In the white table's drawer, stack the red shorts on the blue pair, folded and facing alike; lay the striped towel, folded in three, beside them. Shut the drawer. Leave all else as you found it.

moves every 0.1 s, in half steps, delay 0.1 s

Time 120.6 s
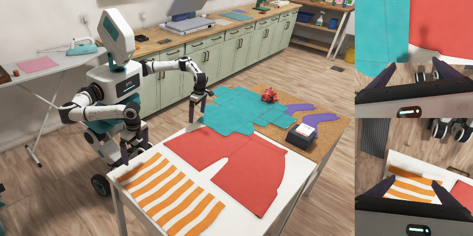C536 R456716467500600500557500582128e383663479 L537725564500600500443500418128e518668636

hold
B496500498
B487500494
B473500488
B461501483
B450501478
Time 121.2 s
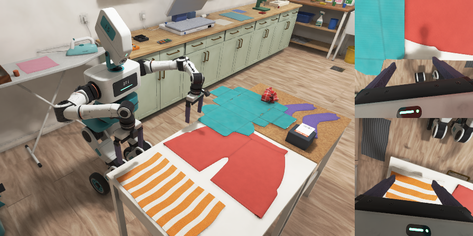C536 R446716470500600500559500581128e376663482 L529725565500600500441500419128e514668637

B443501475
L498498499 B439501473
R498498499 B438502472
B440502473
B445501475
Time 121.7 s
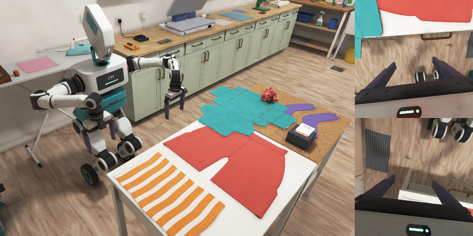C536 R406716486500600500567500575128e340663504 L499725572500600500434500425128e492668645

B453501479
B463501483
R504502501 B475501488
B488500494
hold
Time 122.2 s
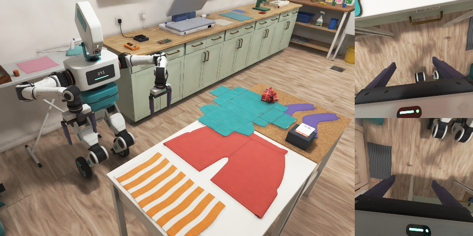C536 R382715498500600500571500570128e313663523 L479724578501600500429500430128e475668652

hold
L502502501
hold
hold
hold
R509488511499500498500 L502508494500508494496
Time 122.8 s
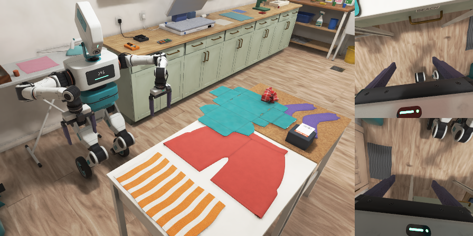C536 R382716498500600500571500570128e313663523 L479725578500600500429500430128e475668652

R519474522497498495500 L503514488499514487491
R525466528495498495500 L504518487500518485500
R525466528495498495500 L506518485500520484486
R527466528495498495500 L507520483500520484500
R529464531493496494500 L507520483500520484494
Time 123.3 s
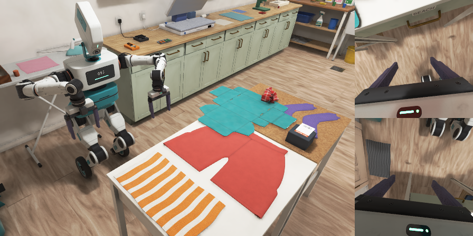C536 R387709503504600497570500571128e314661524 L480728575511599499421508439114e474669651

R530462533494496492500 L507520483501522482500
R530460533496498493500 L505522481499524481494
R532458534496498493500 L505522481499524481500
R533458536494496492500 L507522481500524479494
R535456537494496492500e517472513 L506522479500524479500
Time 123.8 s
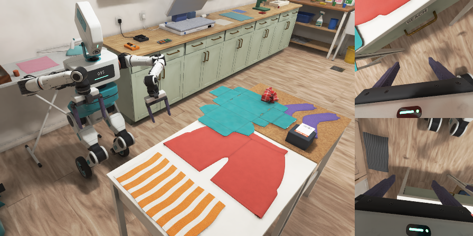C536 R395699512510599492569499573128e317656526 L482734570527596495412522457102e473670648

R535456537494496492500e518470516 L504524478500526479494
R535456537494496492500 L506524477500526479500
R535454539494496492500 L507522475500526479493e496498493
R535452539494498492500 L506522477500526479500
R537452539494498492500 L506522477500526477493
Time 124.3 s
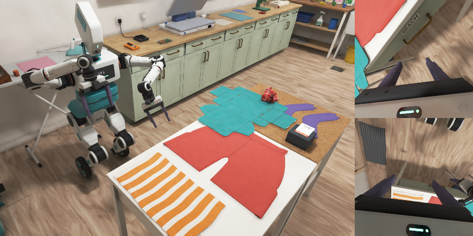C536 R405686522518597486566499575128e323648529 L483741564543589487411540479083e472671646

R537454539494496492500 L505526476500528477500
R537454539493496490500 L505524476500528479494
R537452539493496490500 L505522476500526479500
R537452539494496492500 L505522476500526479494
R535454537494496492500 L505522476500526479500
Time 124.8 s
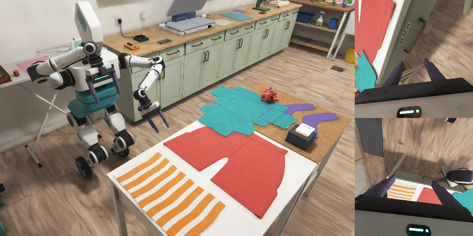C536 R415673533526594480563499577128e330641535 L485747558556579474419558501070e471674643

R535456537494498492500 L503522476500526479494
R533456536494498492500 L501522475500526479500
R533456536494496492500e520472533 L502522478500526479494
R532458536494496492500 L502520478499524481500
R532458536494496492500 L502518478499522481495
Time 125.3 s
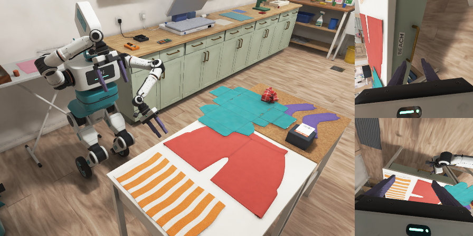C536 R425661543533591475561499579128e338634542 L486753551562567459434573519052e471677642

R532460534494496492500 L502518480501522482500e496506493
R529462531494498492500 L502518480500522484495
R527464530494498492500 L500514479499522483500
R527466528496498493500 L501516482500520484496
R525468528496498493500 L500516484500518485500
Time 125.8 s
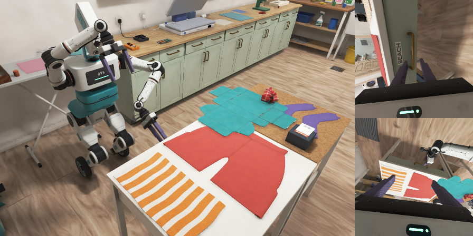C536 R433650552539587471559500581128e344629551 L486758545563556446453583531042e470681640

R523470523495498495500 L500516485499516487500e503524503
R513482514497498497500 L500508492500510492500
R505494505
hold
hold
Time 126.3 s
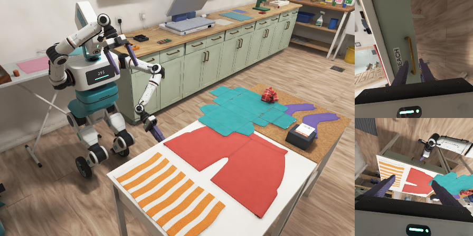C536 R437644557543585469558500582128e348626556 L486761542561550439465586536038e470684640

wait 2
R501502498
L501500498
R501500498
L500500500
hold
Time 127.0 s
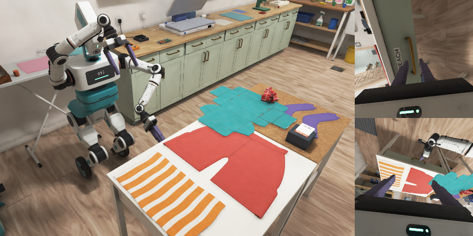C536 R438644557543585469558500582128e348626556 L486761542561550439465586536038e470684640

hold
L506504493
L511508489
L514512485
L517512484498500499497
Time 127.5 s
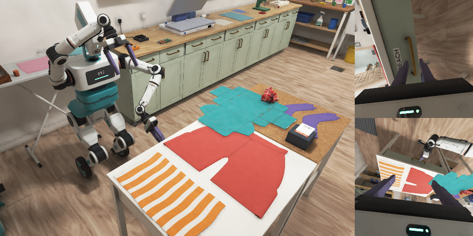C536 R438644556543585469558500582128e348626556 L488762541561550439465586536038e470685639

L517514484
L517514482
L516512482
L517512484
L516510486
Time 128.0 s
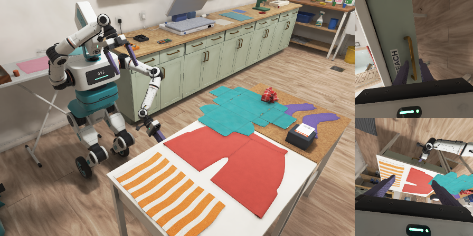C536 R438644556543585469558500582128e348626556 L492765536561550438465587535035e468689637

L511510489
L506506493
hold
hold
L500500500499500502465
hold
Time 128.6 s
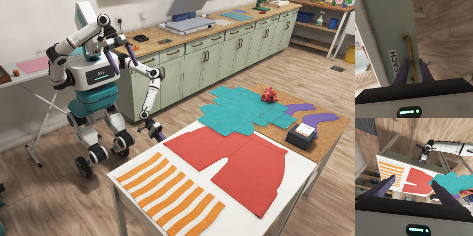C536 R438644557543585469558500582128e348626556 L495767534561550438465587535035e467691636

L500500500500500500500
hold
hold
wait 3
L494504507
L483504516
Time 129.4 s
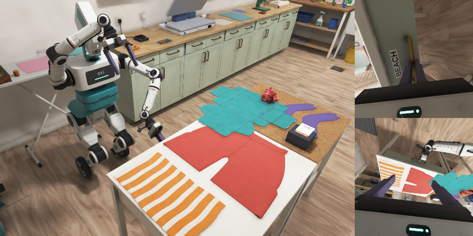C536 R437644557543585469558500582128e348626556 L495767533561550438465587535012e467691636

L477504525
L474504526
L472504525
L471504529
L469504531
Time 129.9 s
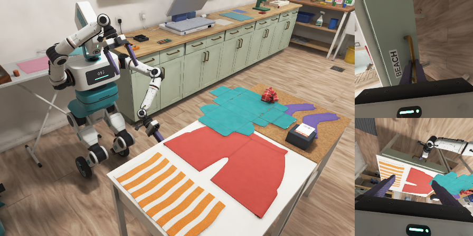C536 R438644556543585469558500582128e348626556 L489767539561549438465587535012e469691639

L469504531
L469504531
L466504534
L463504535
L463504535
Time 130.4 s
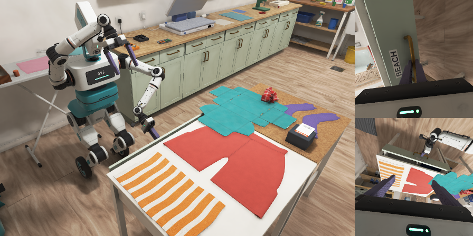C536 R438644556543585469558500582128e348626556 L481767547561549438465587535012e472691642

L464504533
L463504535
L463504537
L461504537
L461504537
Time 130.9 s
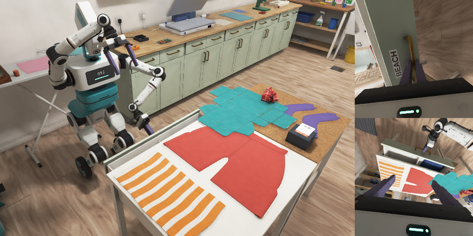C536 R438644556543585469558500582128e348626556 L472767556561549438465587535012e473692645

L461504537
L461504537
L461504537
L461504535
L463504535
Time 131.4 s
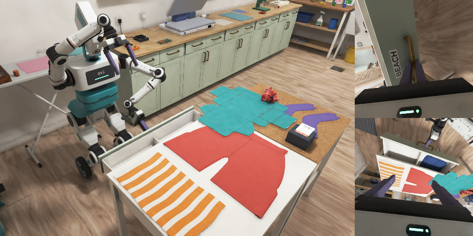C536 R438644557543585469558500582128e348626556 L463767566561549438465587535012e473695646

L463504535
L463504535
L464504533
L464504532
L466504532
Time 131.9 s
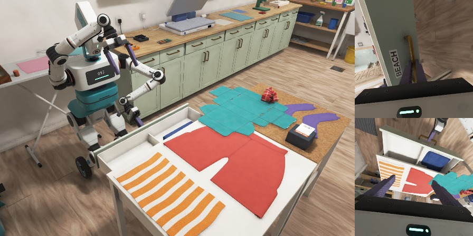C536 R438644556543585469558500582128e348626556 L454767575561549438465587535012e472699645

L467504530
L467504528
L470504527
L470504527
L472504525
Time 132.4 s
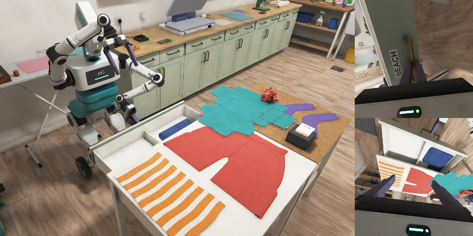C536 R438644557543585469558500582128e348626556 L446767583561549438465587534012e471703644

L478504519
L487504509
hold
hold
L504504495
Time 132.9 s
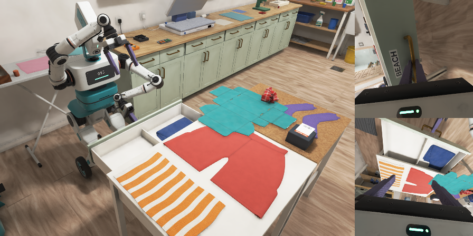C536 R438644557543585469558500582128e348626556 L442767587561549438465587534012e469706643

L516504482
L529504469
L536504460
L538504459
L541502457
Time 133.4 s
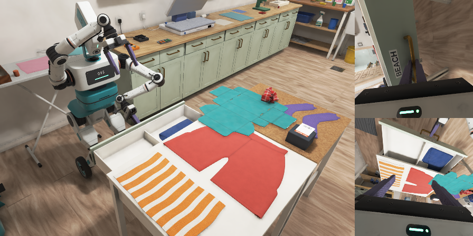C536 R437644557543585469558500582128e348626556 L448767581561550438465587535012e471703645

L542502456
L544502454
L547502451
L548502449
L547502451
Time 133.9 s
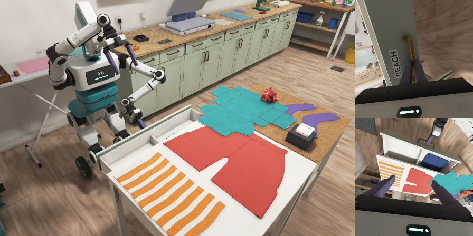C536 R437644557543585469558500582128e348626556 L460767568561550439465587535012e474699648

L547502451
L548502449
L547502451
L545502452
L545502452
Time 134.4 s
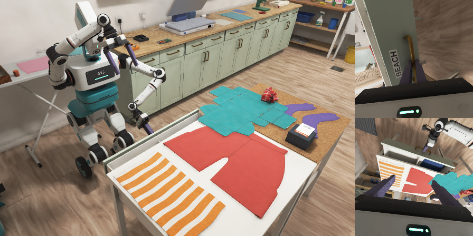C536 R437644557543585469558500582128e348626556 L473767555561550439465586536012e474697648

L544502454
L542502456
L538502459
L536502460
L533502464
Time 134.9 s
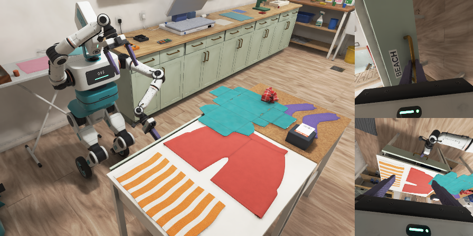C536 R437644557543585469558500582128e348626556 L485767544561550439464586536012e472697645

L531502465
L526502472
L519502478
L513502485
L510502488
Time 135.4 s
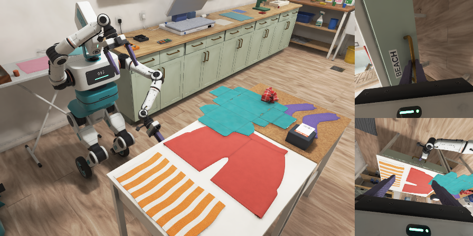C536 R437644557543585469558500582128e348626556 L492767536561550439464586536012e470698641

L507502490
L507502491
L505502491
L504502493
hold
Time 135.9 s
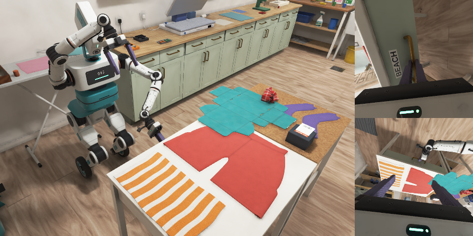C536 R437644557543585469558500582128e348626556 L494767534561550439464586536012e469698640

hold
hold
L500500500500500500500
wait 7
R490514493504508501496 L500500500500500500522
R480526488506518500492
R475532485508522500500
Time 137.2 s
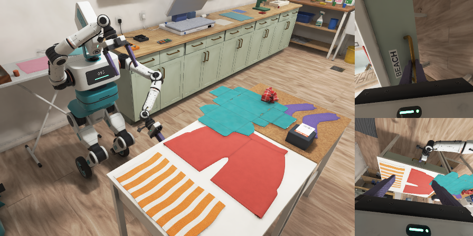C536 R436646556542586469561499579128e347626556 L494767534561550439464586536012e469698640

R473534484510522503487 L499498502500500500490
R471536484510524503500 L491490510
R469538483510526503495 L480478519498500499492
R467540485512526503500 L473470524
R467542483512526501494 L472466525500500500527
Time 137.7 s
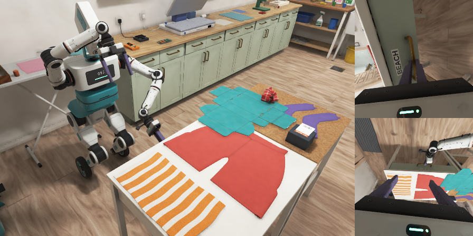C536 R428656551533589468578493563110e343628550 L491764537561550438465587535012e471697642

R466542482512528501500 L469468531
R466544482512530503494 L471468531502498501529
R466544482512530503500 L466468532506498508500e509468513
R464546482512530503494 L464468533513498514500e509456513
R462546481512530503500 L460468532516498517500e508456508
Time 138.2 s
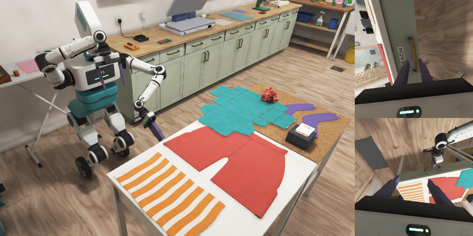C536 R419668546524592470592489538092e337632544 L483754545559554440461584537041e474691647

R464546482513530504494 L459470534517496519500e504458507
R464546482513532504500e478516483 L455466533517496519500
R464548482514532502494e475520485 L452464532515496519500
R464548482512532501500 L450464532517498519500
R464544482512532503494 L448460529517498519503
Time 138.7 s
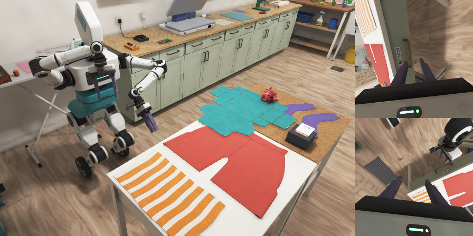C536 R409681541514596476599488508080e331636539 L470745555550571451447570548041e475680649

R464544482512530503500 L446462529517496519500e491460493
R466546482514530502494 L444464528517496519504
R465546484512530501500 L443462526517496519500
R465544484512530503495 L442462523517496521500
R467540485512528503500 L442462521517496521500
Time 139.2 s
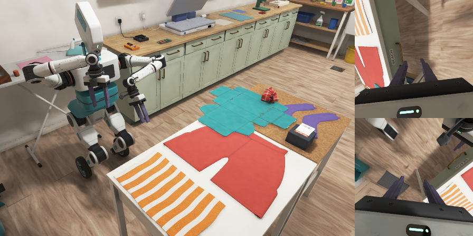C536 R399693537506599484597490477063e323642533 L456735563537586465435551556045e473671648

R469540485512528503495 L442462521517498519500
R471540486510528503500 L441462519517498519500
R473538486510526501496e474514491 L441462517515496519503
R473534486510524501500 L441464517516496517500
R473532486510522503496 L444466515516498517500
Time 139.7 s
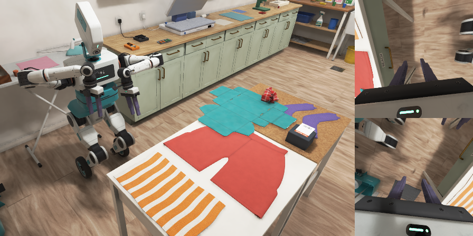C536 R391704533502600494588496452054e317648530 L440724568521596480426529560045e469666643

R476532489508520502500 L447468512514498516500
R480528490508520502500 L449468511512498516500
R487516494 L447468510512498516500e479482480
L450470509513498514500
R500500500 L454472510513498514503
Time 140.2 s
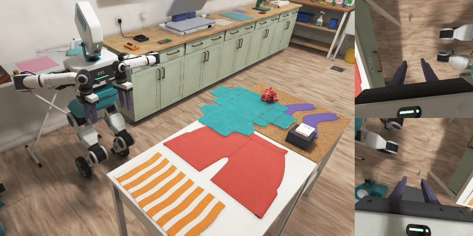C536 R386711531500600500580500439050e311652528 L425715572507600493422510561048e464662637

L459476507511498513500
L476484504
L491494502
hold
hold
